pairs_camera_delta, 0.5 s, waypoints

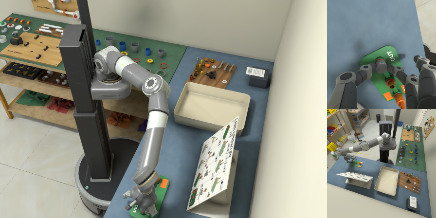R -89 438 1472, -8 64 77, -68 -60 43, 26, tips 0 -26 175, 30 95 177, 0 23 178, -30 96 176. Base. Camera 1413, 0 -70 -71

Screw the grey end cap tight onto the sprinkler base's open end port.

position x=+0 y=+0 z=-1 rotation rx=+0.1 ry=+20.5 rz=+21.0 grip=-16 thumb thumb_x=+0 thumb_y=+17 thumb_z=-6 index index_x=+0 index_y=+0 index_z=+0 middle middle_x=+0 middle_y=-28 middle_z=-12 ring ring_x=+0 ring_y=+0 ring_z=+0
